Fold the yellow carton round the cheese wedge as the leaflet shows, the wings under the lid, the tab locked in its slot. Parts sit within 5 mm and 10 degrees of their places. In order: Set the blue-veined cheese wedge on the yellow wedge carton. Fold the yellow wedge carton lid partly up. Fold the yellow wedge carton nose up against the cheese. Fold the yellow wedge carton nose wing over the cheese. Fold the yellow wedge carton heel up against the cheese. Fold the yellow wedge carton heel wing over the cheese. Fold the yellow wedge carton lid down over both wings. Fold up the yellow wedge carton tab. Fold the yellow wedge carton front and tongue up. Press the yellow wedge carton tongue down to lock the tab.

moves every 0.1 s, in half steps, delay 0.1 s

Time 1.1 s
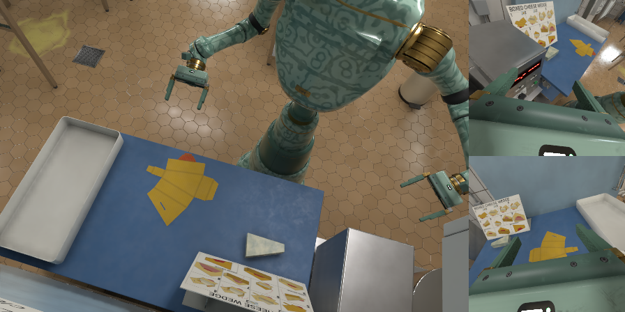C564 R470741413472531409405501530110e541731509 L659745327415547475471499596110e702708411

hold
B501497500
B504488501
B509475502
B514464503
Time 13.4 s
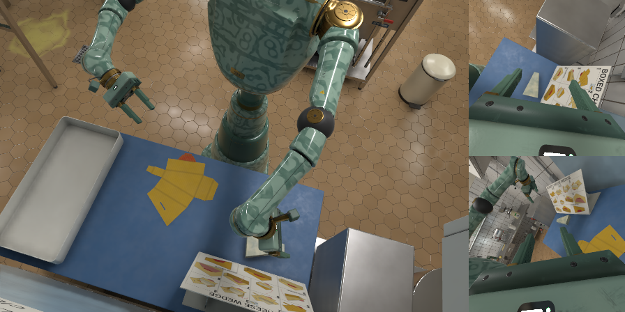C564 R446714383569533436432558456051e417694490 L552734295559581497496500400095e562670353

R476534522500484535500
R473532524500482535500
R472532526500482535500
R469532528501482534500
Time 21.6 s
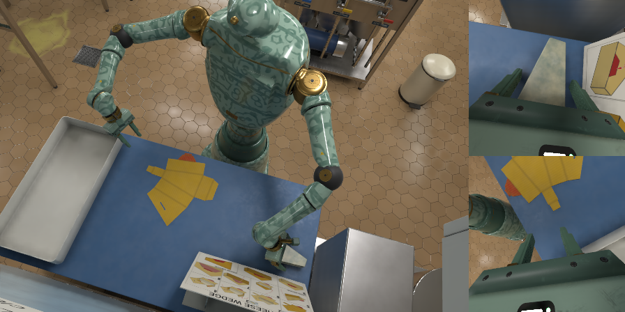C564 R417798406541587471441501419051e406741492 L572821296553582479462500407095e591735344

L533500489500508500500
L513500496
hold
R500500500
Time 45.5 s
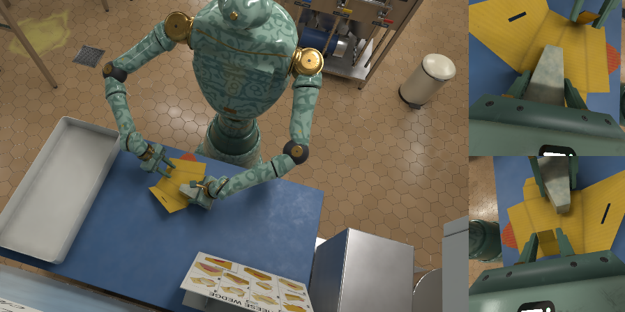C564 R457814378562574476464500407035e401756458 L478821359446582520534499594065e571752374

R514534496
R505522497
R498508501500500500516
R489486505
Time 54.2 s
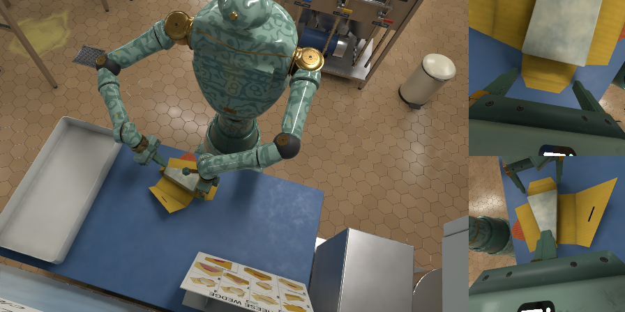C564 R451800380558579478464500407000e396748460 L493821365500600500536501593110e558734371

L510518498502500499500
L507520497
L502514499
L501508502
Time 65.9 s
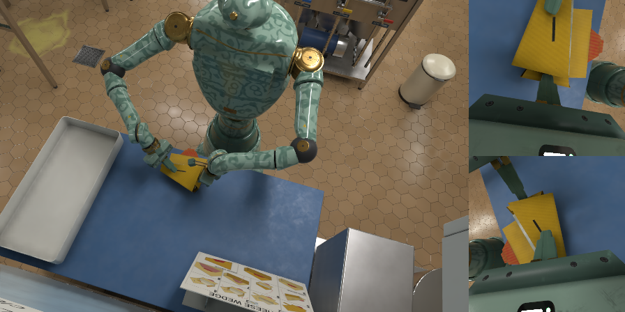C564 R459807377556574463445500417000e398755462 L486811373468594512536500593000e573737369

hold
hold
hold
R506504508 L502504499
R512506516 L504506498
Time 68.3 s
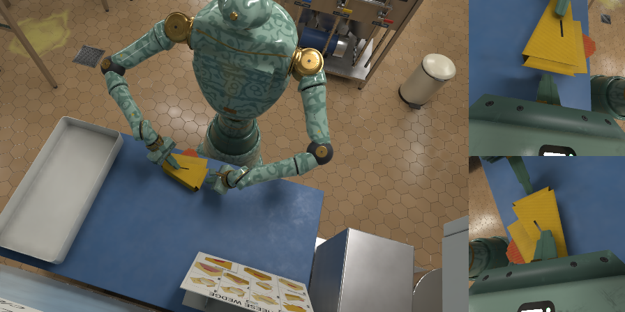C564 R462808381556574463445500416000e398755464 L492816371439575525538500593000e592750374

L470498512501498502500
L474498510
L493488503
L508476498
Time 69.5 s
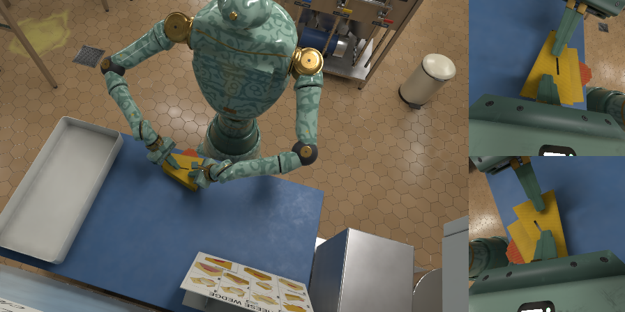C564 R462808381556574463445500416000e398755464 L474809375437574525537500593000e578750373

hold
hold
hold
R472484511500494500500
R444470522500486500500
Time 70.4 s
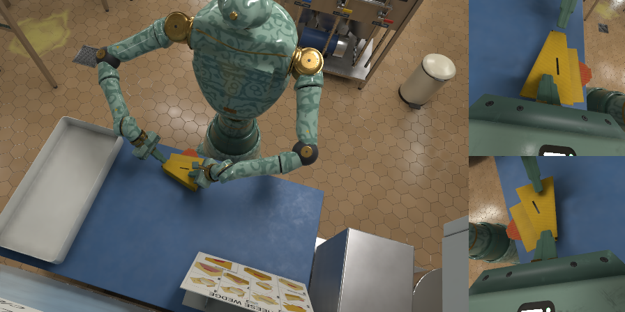C564 R446806387560575471457500410000e394749470 L474809375437573525537500593000e579751373

R464546517
R493544503500496500500
R516528492
R527510487
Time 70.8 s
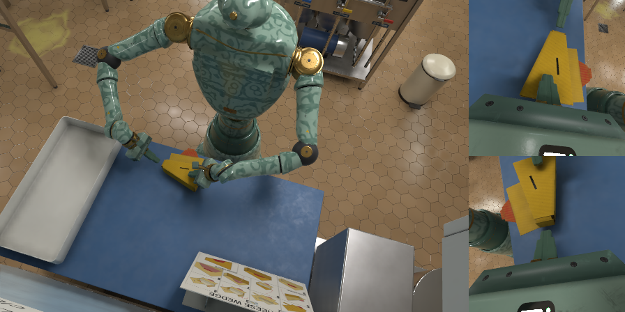C564 R440815390562574475463500407000e394751472 L474809375437573525537500593000e579751373

R527500487
R522498496498500501500
R517496521486496504500
R513496547475492507500
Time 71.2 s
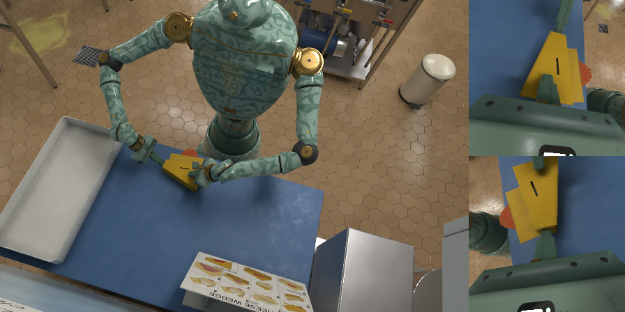C564 R446815389562574474463498407000e395753470 L474809375437573525537500593000e579751373

R523498558469492510500
R535500556469492510500
R547504549468490508500
R554506543467490509522
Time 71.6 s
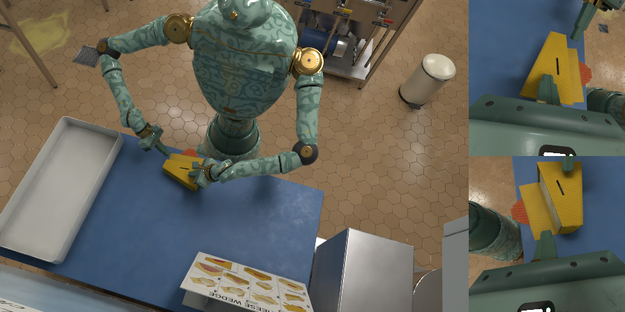C564 R451815400559572462470476408000e393750482 L474809375437573525537500593000e579751373

R556508540467490509500
R556506535468490508500
R560508534468490508500
R562508533468490508500
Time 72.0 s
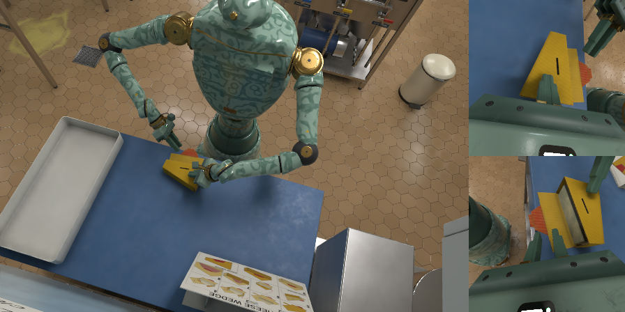C564 R462816408558565450479453414022e393750489 L474809375437573525537500593000e579751373

R562508533468490508500
R557508528468492508500e539554550
R536504516480496505500
R514502507493498503500
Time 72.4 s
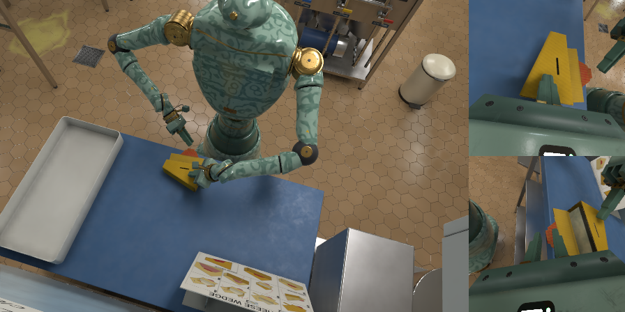C564 R475818415558556440487434426022e398759497 L474809375437573525537500593000e579751373

hold
R499500498500500500500
hold
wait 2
R498510486500502500500
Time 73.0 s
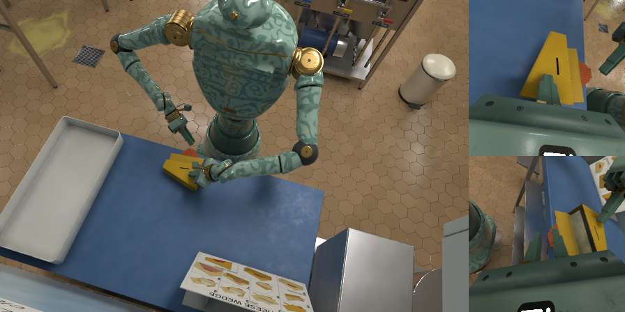C564 R475818415558555440488433427022e400761500 L474809375437573525537500593000e579751373

R496518473e513524490
R495520471
R495514480
R498506490
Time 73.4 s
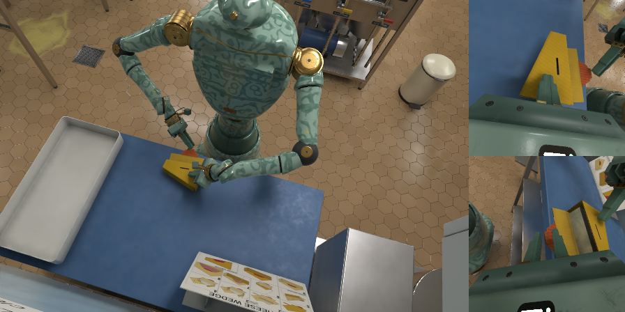C564 R475821411557555439487433427022e402764498 L474809375437573525537500593000e579751373

hold
hold
R500500500
R500500500500500500478
hold
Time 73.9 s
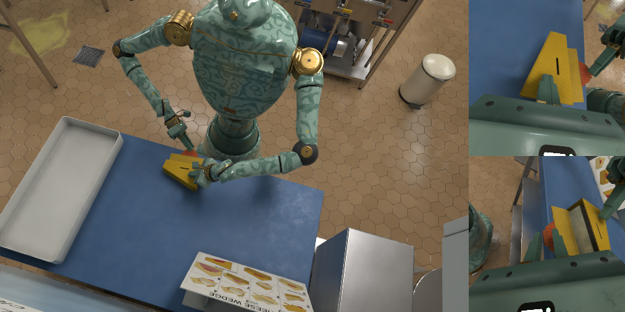C564 R474821410557555439487433427022e402764496 L474809375437573525537500593000e579751373

hold
hold
hold
hold
R499500498508500498500
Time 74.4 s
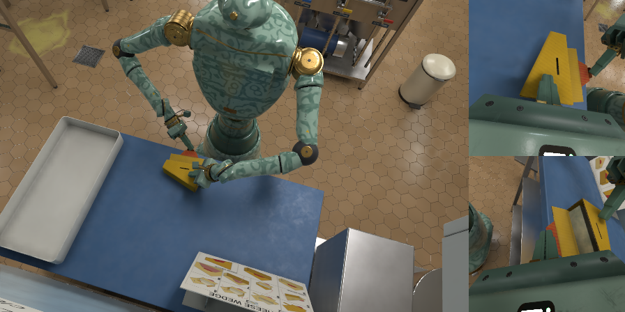C564 R474821410557555439487433427001e402764496 L475809375437574525537500593000e579751373

R499500498522500496500
R500498496532500494500
R500498496537502494500
R500498496539502493500
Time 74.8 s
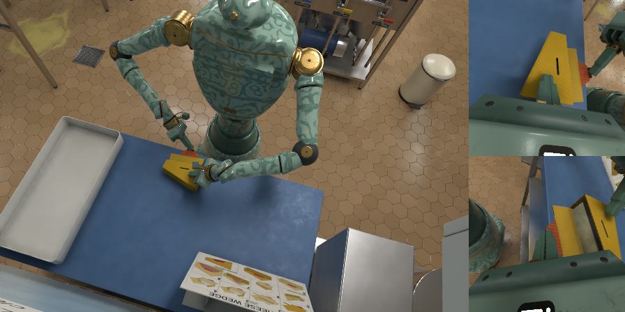C564 R474821410559563449485447417001e400763492 L475809375437574525537500593000e579751373

R500500496539500493500
R497500495536500492500
R499500494536502492500
R499500494537502494500
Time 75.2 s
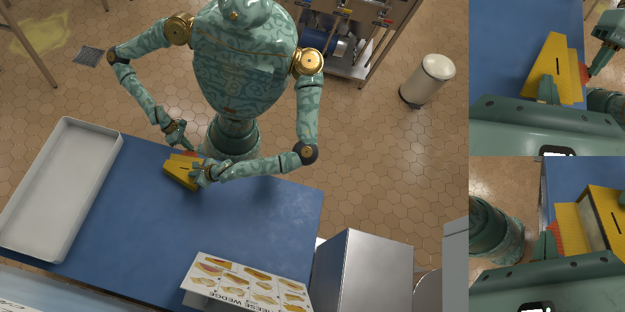C564 R474821409562571468483472405001e399761483 L475809375437573525537500593000e579751373

R499500494537500494500
R499500494536500492500
R499500494536502492500
R499500494535502495500
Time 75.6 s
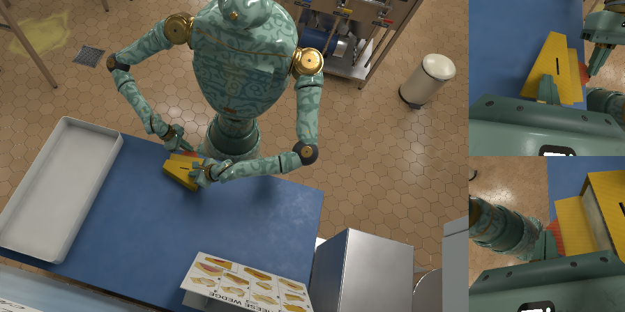C564 R474821408566574489483500401001e400762475 L475809375437573525537500593000e579751373

R499500494535502495500
R499500494526502494500
R500500496514502498500
hold
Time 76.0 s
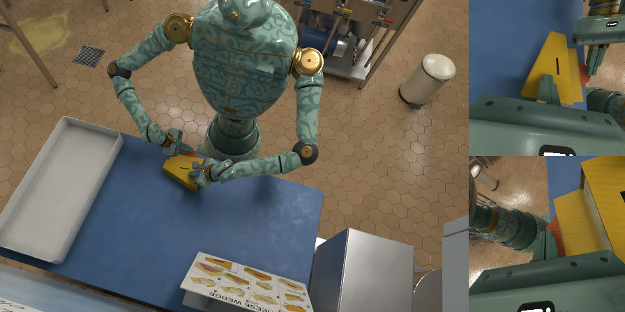C564 R474821408569572505483523404001e402763467 L475809375437573525537500593000e579751373

hold
R499500494492500502513
R499498494487500501500
hold
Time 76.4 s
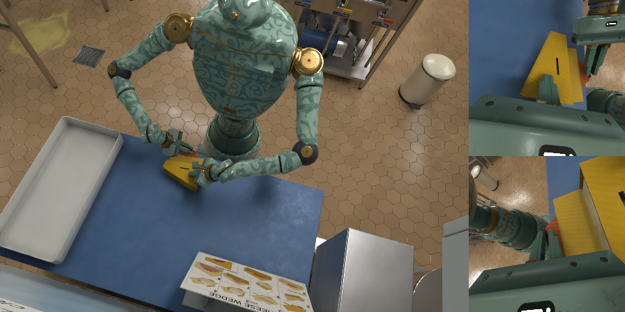C564 R474821407568573503483521404014e402763466 L475809375437574525537500593000e579751373

R499498498494500501500
R497498495486500504500
R498498490476500505500
R498498490471502505500
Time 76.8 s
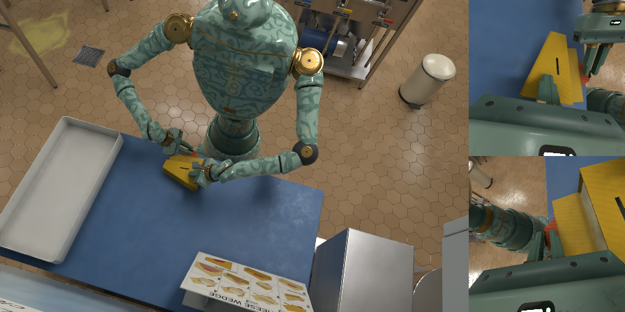C564 R474820407567574497483512402014e401763468 L475809375437573525537500593000e579751373

R498500490468502506500
R498502490468500506500
R498504492469500506500
R499504494480500505500
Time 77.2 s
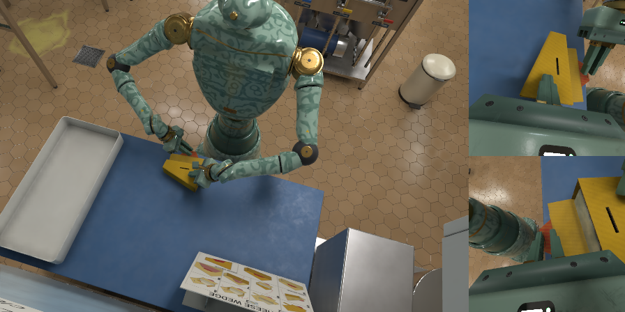C564 R473820405564574480482489402013e400762474 L475809375437574525537500593000e579751373

R500504496
R499504498
R500502500497500499500
R501490506486500502500
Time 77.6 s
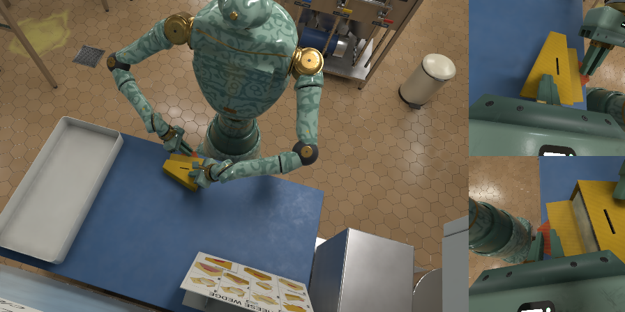C564 R473821404563574476483483403013e400762476 L475809375437573525537500593000e579751373

R502478514472500506500
R506474526464500508500
R507480534461500507486
R506492537461500507500
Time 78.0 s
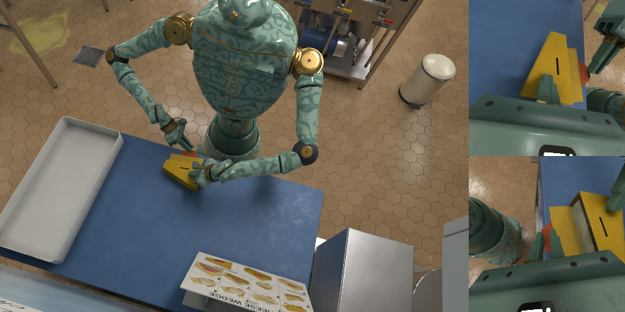C564 R474817408560570461484463409013e398760483 L475809375437573525537500593000e579751373

R507506534463500506500
R502534519465500505500
R499554503471500505500
R498544496481500502500
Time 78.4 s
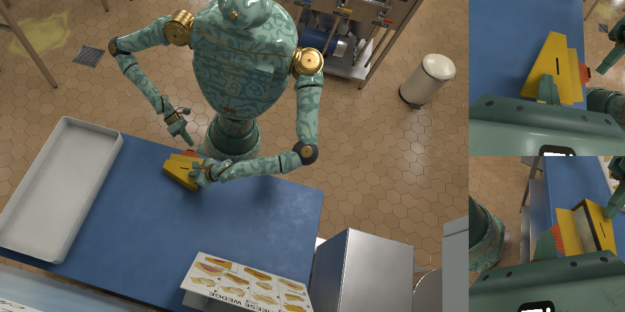C564 R475821413558560444486440421000e399760495 L475809375437574525537500593000e579751373

hold
hold
hold
hold
R495506494
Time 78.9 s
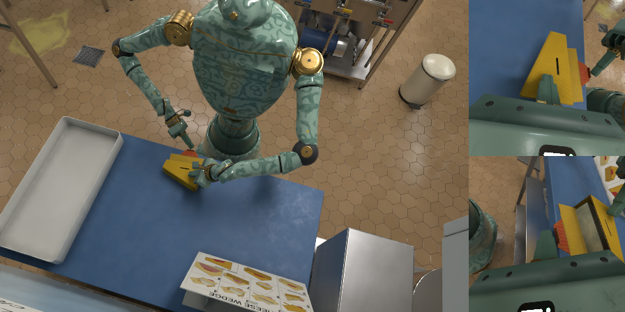C564 R475824413557557441486436425000e401763497 L475809375437574525537500593000e579751373

R493510486
R492506484
R498496490
R497488495
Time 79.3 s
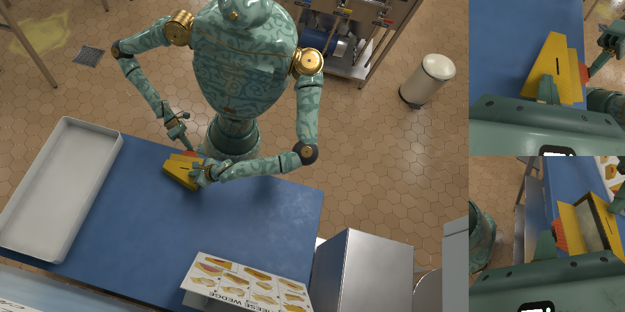C564 R473825411557557441486436425000e401764495 L475809375437573525537500593000e579751373

R500482496503500501500
R498478490506500499500
R498478486510500498500
R496484478513500499500
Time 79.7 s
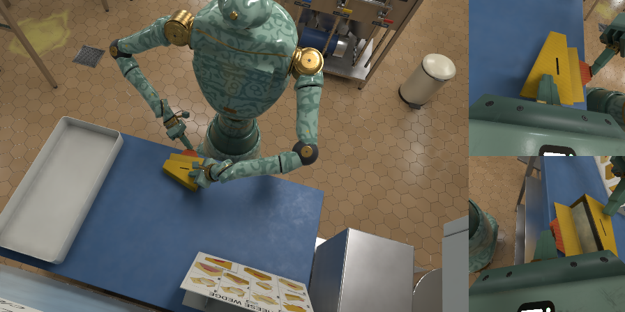C564 R473822410558559443486438423000e400762494 L475809375437574524537501593000e579751373

R496490473513500499500
R496498473508500498500e496496469
R498502477e499500478
R497496484496502500500e500502491
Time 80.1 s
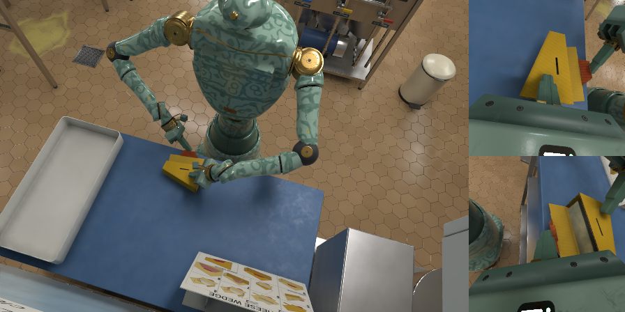C564 R473820406559562448486445418000e398760488 L475809375437574524536501593000e579750373

R496488486492502502500
R495486480490500502500
R494484469490500502500
R492478460
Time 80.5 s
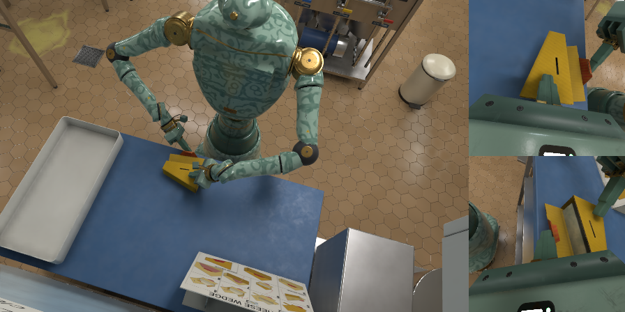C564 R472818403558560445487441421000e398760487 L475809375437574524536501593000e579750373

R490472456
R490472456
R493478461
R494482474
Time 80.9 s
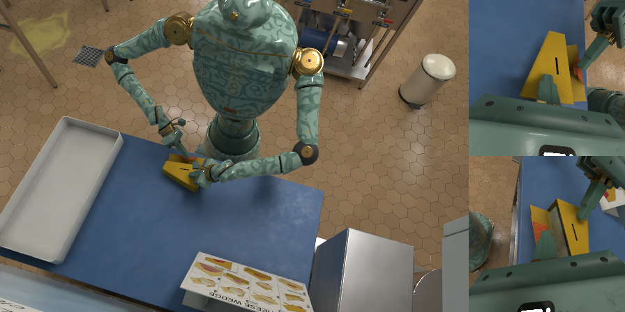C564 R471813395558559444487439422000e397760482 L475809375437574524536501593000e579750373

R497484488
R497484495
R498482492
R499486487504500498500
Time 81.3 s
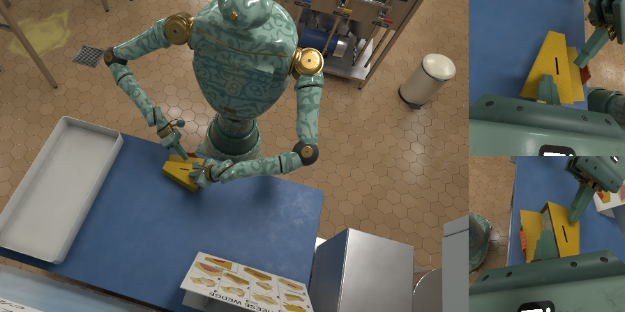C564 R470810392558559444487439422000e397759480 L475809375437574524536501593000e579750373

R499492487507500497500
R498498490508500498500
R497502495511500499500
R498504496513500499500
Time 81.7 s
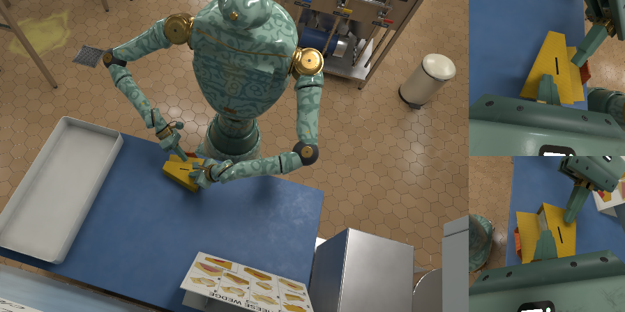C564 R470808390558561447486443419000e397758477 L475809375437574524536501593000e579750373

R499504498516500497500
hold
hold
R500500500
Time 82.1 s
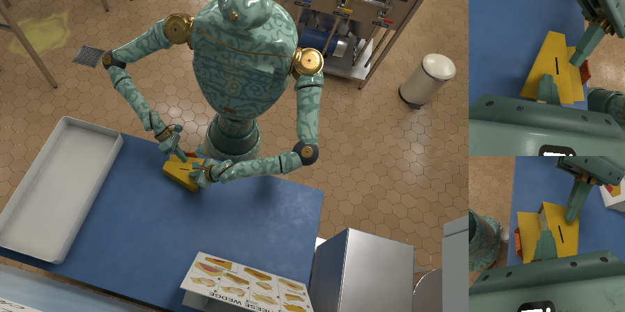C564 R470809389559565452485450415000e397758474 L475809375437574524537501593000e579750373

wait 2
R503494539512496497500
R506492574524492495500
R506502592531494494500
R504518589532496494500
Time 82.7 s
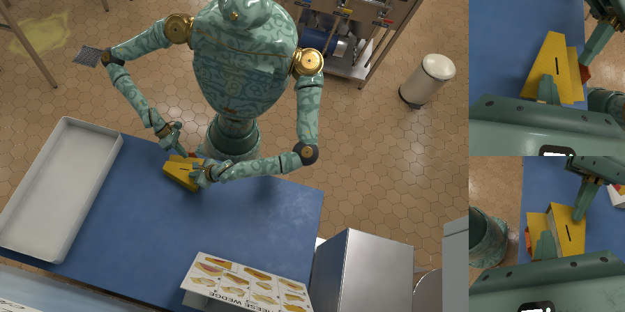C564 R470808396561567458486457411000e395755477 L475809375437574524537501593000e579750373

R498540561535498495500
R494554529535500495500
R495554503531500494500
R495544494525500497500
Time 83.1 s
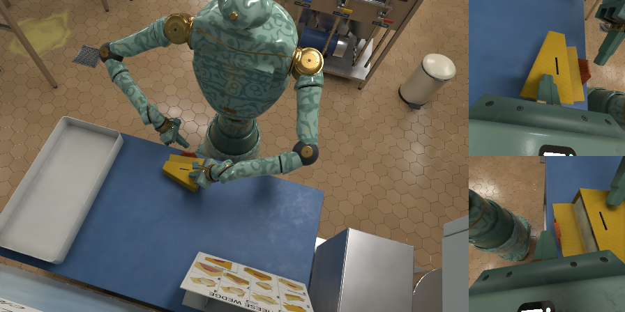C564 R470815409564573476486480403000e395754479 L475809375437574524536501593000e579750373

R497524493514500498500
R498508496
hold
hold
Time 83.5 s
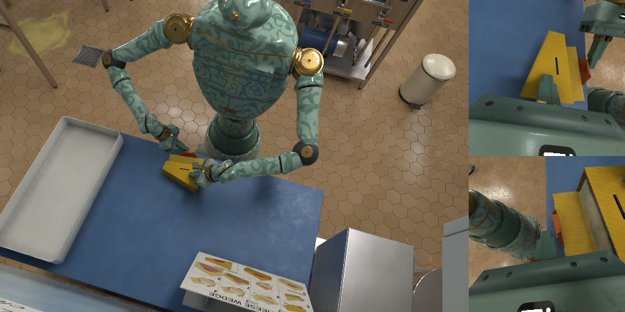C564 R469821408566574484486492401000e397757475 L475809375437574524537501593000e579750373

hold
R498502490
R496504478501500502500
R495502476
R496500482
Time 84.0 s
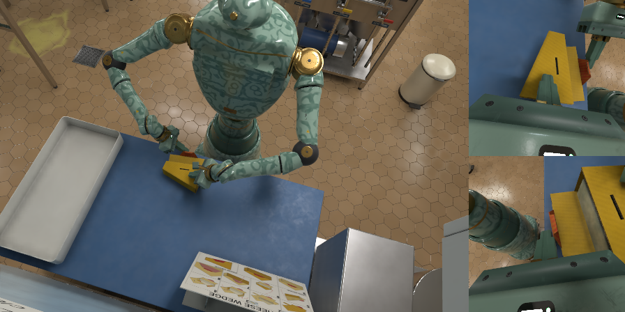C564 R469822406565574484486491401000e397758473 L475809375437574524537501593000e579750373

R497498488
R498496492
R498488492496500500500
R498482490489500501500
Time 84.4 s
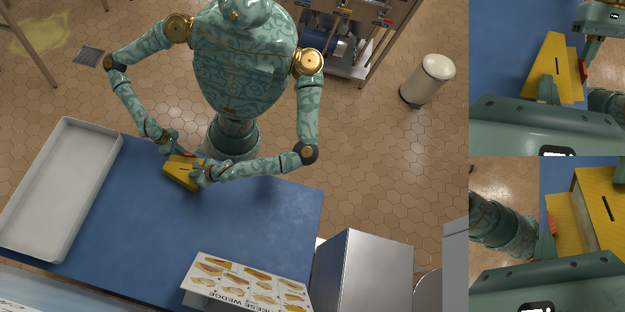C564 R469821403565574485486492401000e398758471 L475809375437574524536501593000e579750373

R497478488481500502500
R498476486473500504500
R499480483473502504500
R500484482475502503500
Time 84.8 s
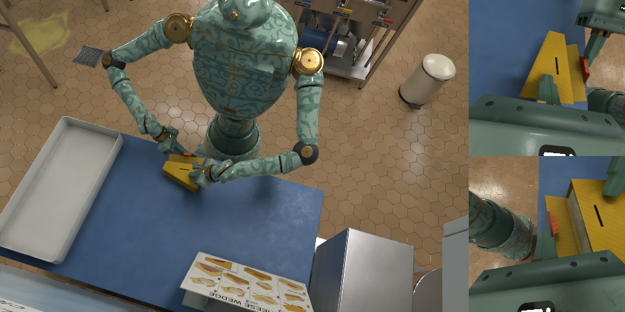C564 R468818402564573477487481403000e397756474 L475809375437574524536501593000e579750373

R502488481475500503500
R502490481478500504500
R502496486486500502500
hold
